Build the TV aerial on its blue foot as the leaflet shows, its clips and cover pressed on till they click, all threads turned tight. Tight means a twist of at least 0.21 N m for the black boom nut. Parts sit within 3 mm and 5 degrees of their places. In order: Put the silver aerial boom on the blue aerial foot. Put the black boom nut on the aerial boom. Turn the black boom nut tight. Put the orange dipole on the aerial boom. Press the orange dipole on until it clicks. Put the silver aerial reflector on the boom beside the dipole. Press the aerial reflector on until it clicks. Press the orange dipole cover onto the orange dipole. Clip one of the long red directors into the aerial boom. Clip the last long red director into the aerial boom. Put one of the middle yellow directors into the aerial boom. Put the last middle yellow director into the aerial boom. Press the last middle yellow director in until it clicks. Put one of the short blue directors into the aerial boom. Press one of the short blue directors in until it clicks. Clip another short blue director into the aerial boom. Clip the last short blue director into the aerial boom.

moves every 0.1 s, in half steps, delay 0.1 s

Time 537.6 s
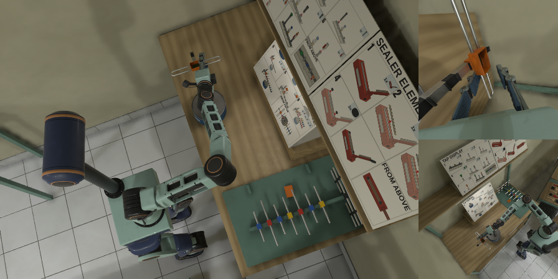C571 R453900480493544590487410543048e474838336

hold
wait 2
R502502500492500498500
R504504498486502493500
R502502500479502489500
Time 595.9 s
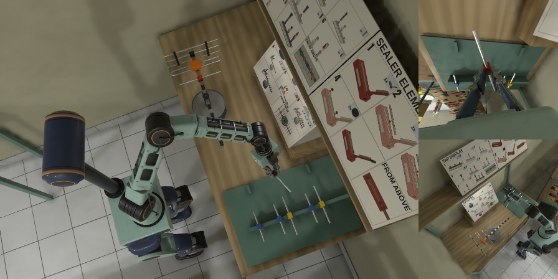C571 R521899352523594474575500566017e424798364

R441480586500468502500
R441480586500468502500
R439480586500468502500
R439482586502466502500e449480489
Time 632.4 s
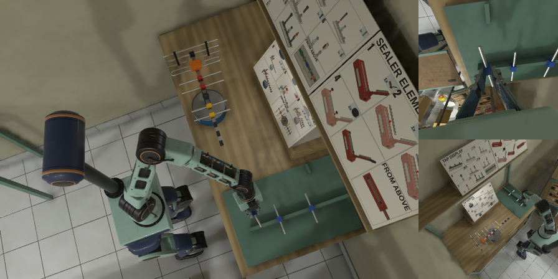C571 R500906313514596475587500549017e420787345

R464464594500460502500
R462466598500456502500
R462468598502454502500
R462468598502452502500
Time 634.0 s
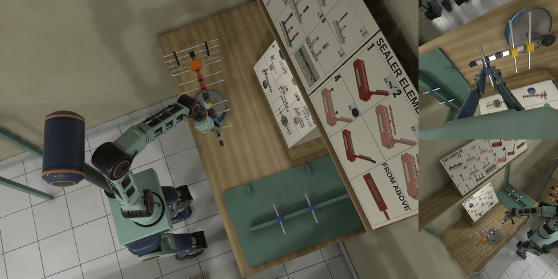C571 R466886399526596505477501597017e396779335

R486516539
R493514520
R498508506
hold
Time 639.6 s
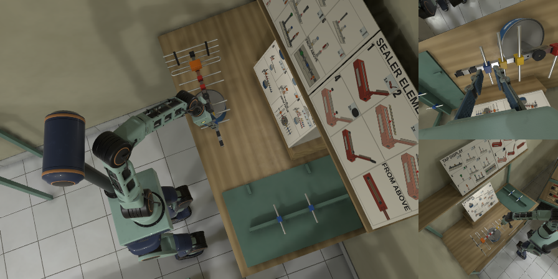C571 R464892403525596506474500597031e395780340

R514476463502510502500
R527484446502516502500
R541490428500522504500
R551498417500530506500
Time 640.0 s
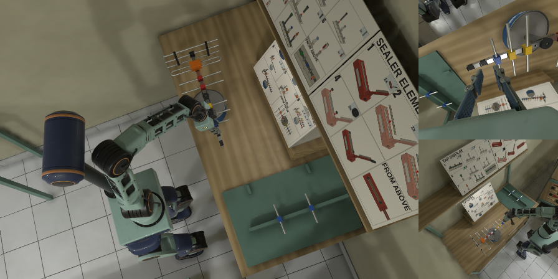C571 R469888392524597505485499599031e397779333

R558506409500538506500
R558510409500542506500
R558514411498544504500e514508525
R560516412498546504500e518512537
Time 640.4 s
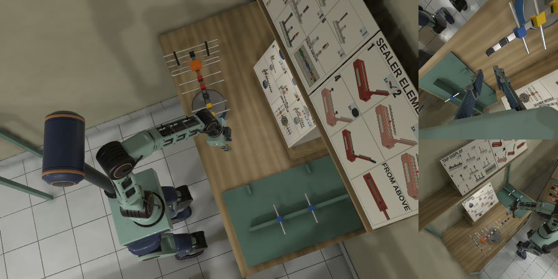C571 R482890372520598498516499599031e400779335

R559518414498546502500
R562518412498548502500
R562520412496550500500
R559524414496548500500
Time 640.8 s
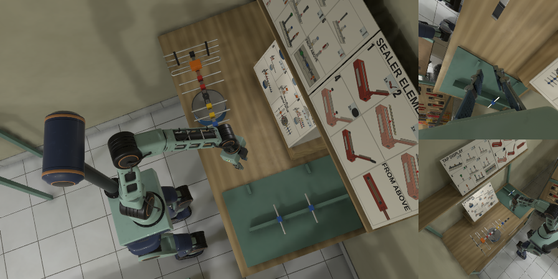C571 R495894353516598490550501586031e408783344

R557526413496548498500
R562526412496548498500
R562528412494548498500
R559530416494544496500
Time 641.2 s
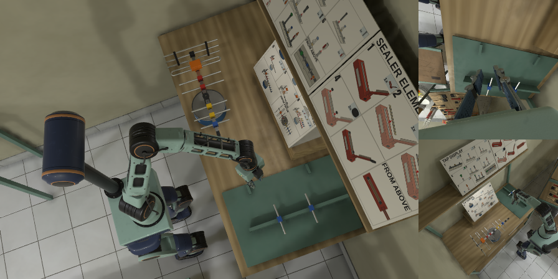C571 R509900334511598482578503563031e422791353

R557532417494540494500
R557534413494538494500
R557538417494534494500
R551540427496530494500
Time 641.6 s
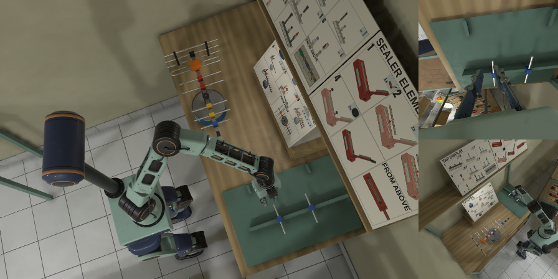C571 R521907316508597476593502538031e439802355

R540538442496520496500
R524532461498508496500
R511520483e516516501
R504508494500500498500e506508506
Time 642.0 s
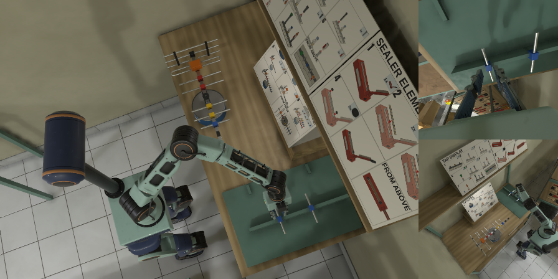C571 R527914306507596474596501529031e448809354

Re502502502
hold
hold
R500508496
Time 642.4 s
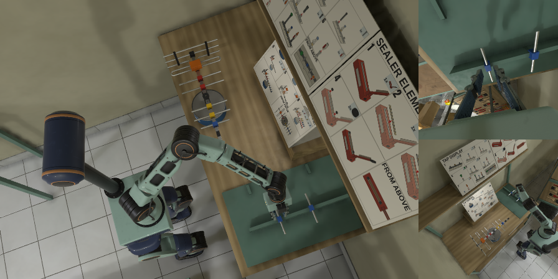C571 R527915306507596474596500529031e448809354

R501518490498498500500
R503528488
R503532490
R502528492
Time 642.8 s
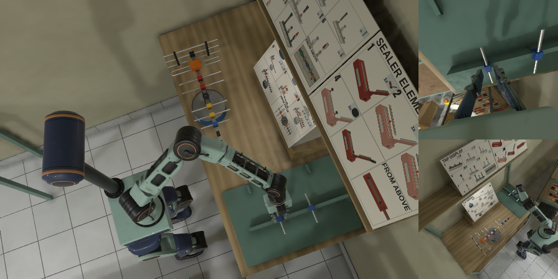C571 R528920304508596473596501529031e451811354

R500520494
hold
R500502500
hold
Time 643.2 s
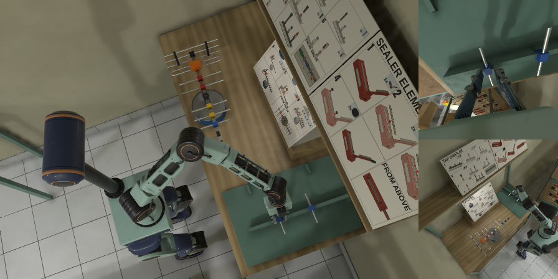C571 R528922304508596473596501529031e452812354

hold
R500500500500500500469
hold
hold
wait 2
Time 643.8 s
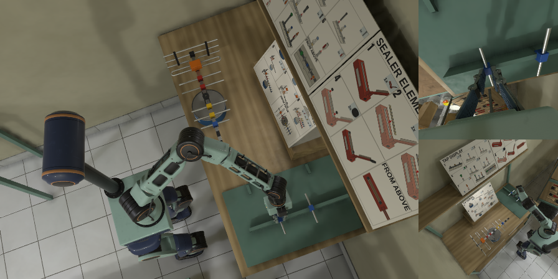C571 R528922304508596473596501529018e452812354

hold
R500498500
R500484500
R498468502
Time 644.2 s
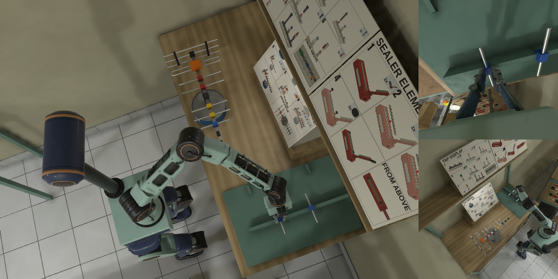C571 R528922304508596473596501529017e451812354

R493460510500498498500
R485458521500494500500
R474454538500486500500
R465452552500476502500
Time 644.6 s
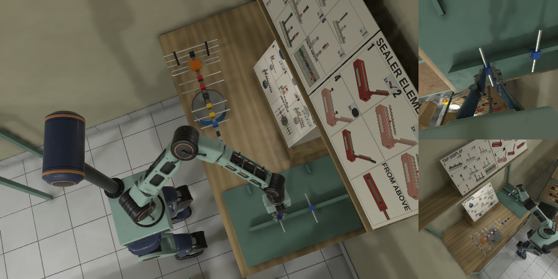C571 R526913307509596473594500533017e444805354

R456454565498470502500
R449456575498464502500
R447460579500460502500
R445462581500456502500
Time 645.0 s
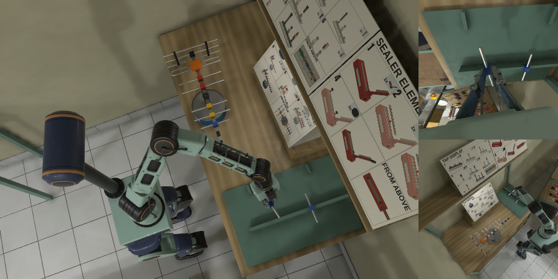C571 R516903322516596476583500555017e426793354

R445466581500454502500
R445468585500452502500e424462467
R445472583500452502500e432466462
R445472583500452502500e441468452
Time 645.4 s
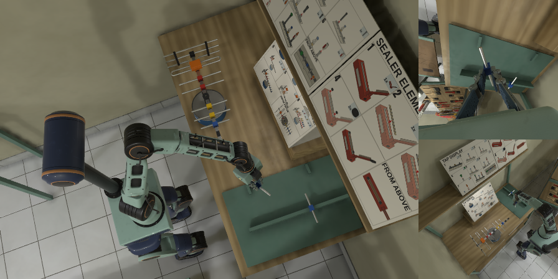C571 R503895340523596482559501581017e409784346

R445474583502452502500e451474445
R443476587502450502500
R443478587500452502500
R443480585500454502500
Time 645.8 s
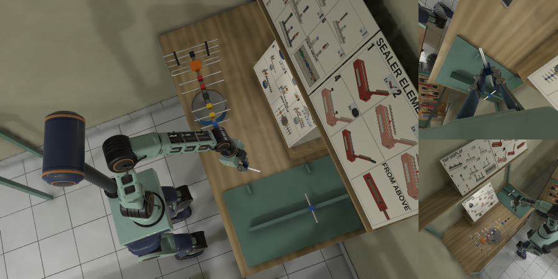C571 R491890358528596492526501597017e400779334

R443482585500456502500
R441484586500456502500
R443488587502460502500
R443492587502464502500
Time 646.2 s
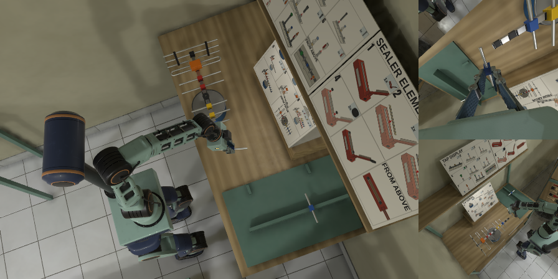C571 R478886377528596501492502600017e397778327

R449500575500472502500
R460508560500480500500
R473516540502490500500
R485518521
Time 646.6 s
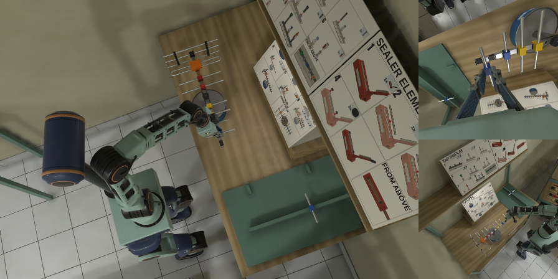C571 R468887392527596506474502597017e396778331

R494512508
hold
hold
hold
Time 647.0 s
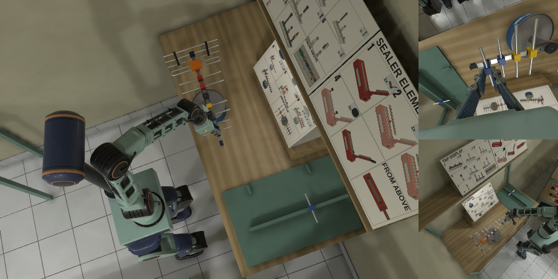C571 R467889393527596506474501596017e396779332

R502512500
R502526500
R502532502
R500530500
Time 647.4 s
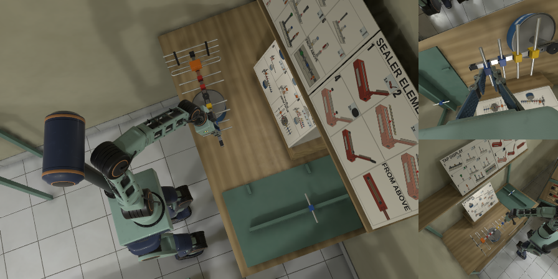C571 R467892393527596506474501597017e396779336

R500524500
R500524500
R500520500
R500524500e497506520
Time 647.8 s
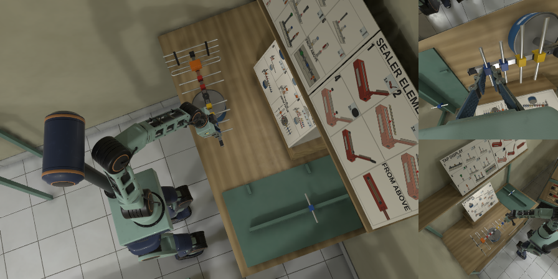C571 R467896393527596507474501597017e396780338

R500526502500500500500e497506520
R500524502
R500514502
R500504500
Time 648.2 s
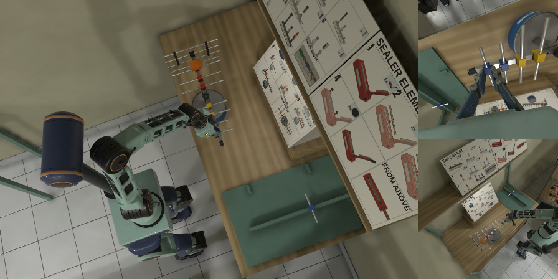C571 R467897393528596507474500597017e395780338

R500500500
R500496500
hold
hold
R500496502500500502514
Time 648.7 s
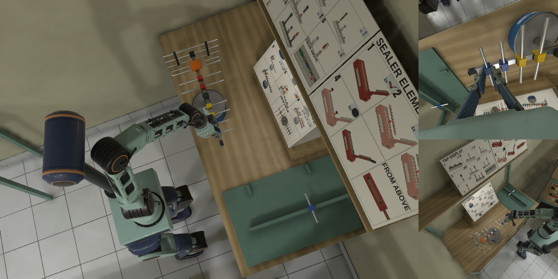C571 R467897393528596507474500597017e395780337

hold
hold
hold
R498492498
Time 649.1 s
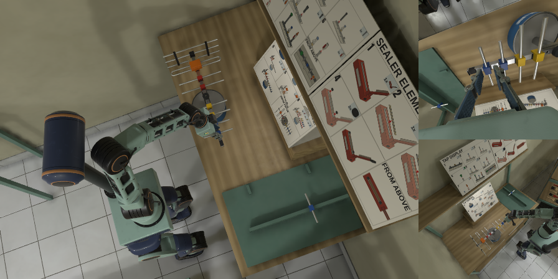C571 R467896393527596507474500597031e395780337

R494476496500500502500
R499468490
R509470483500502502500
R528476470500508502500
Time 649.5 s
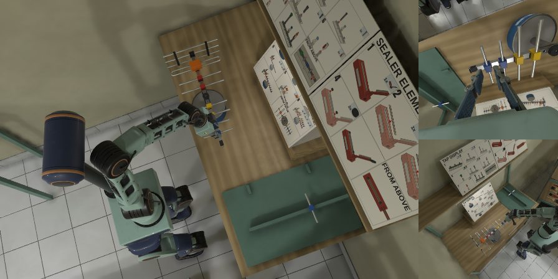C571 R467891392526596507474500597031e396778331

R549482457500516502500
R566492444500526504500
R578500435498532504500
R586506431498538504500
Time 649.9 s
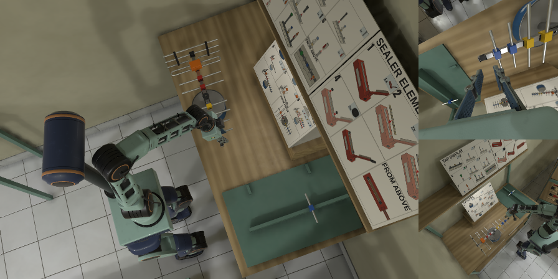C571 R478888382525597504488499599031e399779334

R591510429498542504500
R588512433498542502500e542530573
R588514433496546502500e550536573
R588518433496548500500
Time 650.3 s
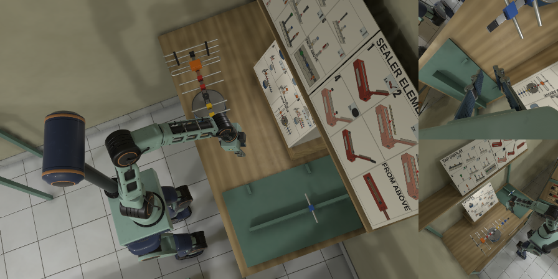C571 R498890367521598495519501598031e408785349

R588520431496548498500
R588520431494548498500
R586522435494550496500
R588524433494550494500
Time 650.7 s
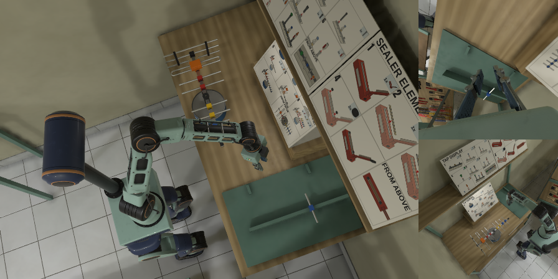C571 R517894352517597484553505584031e425797360

R588526431494548494500
R586526433494546494500
R588528433493544492500
R586530433493540490500
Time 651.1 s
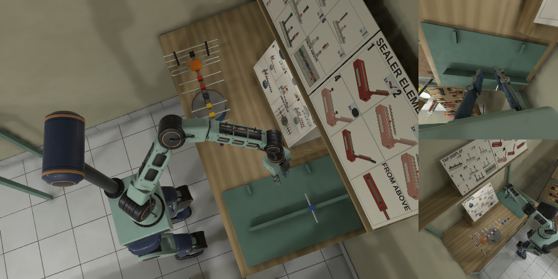C571 R536900338513596474580506560031e444812363

R584534433493538490500
R580536437495534490500
R576540439495528490500
R559538452497518492500
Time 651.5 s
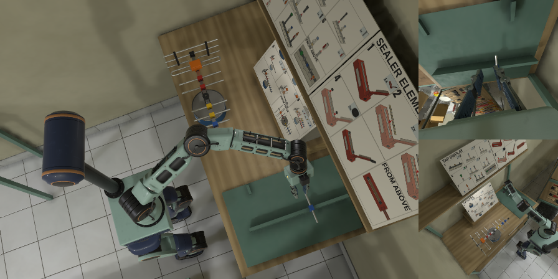C571 R554908324510593466594503535031e462830357

R538532466498508496500
R519520483
R508508495500500498500
hold
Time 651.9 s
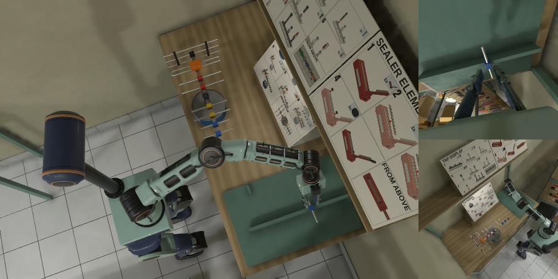C571 R561914318510593464596502529031e468836352

hold
hold
hold
R500512498
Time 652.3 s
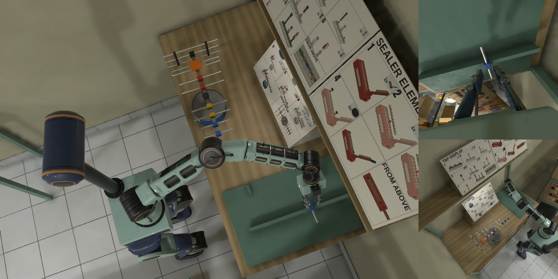C571 R561914318510593464596501529031e467836352

R500524494e500512506
R501532490500500498500e501514508
R503532488
R503528490
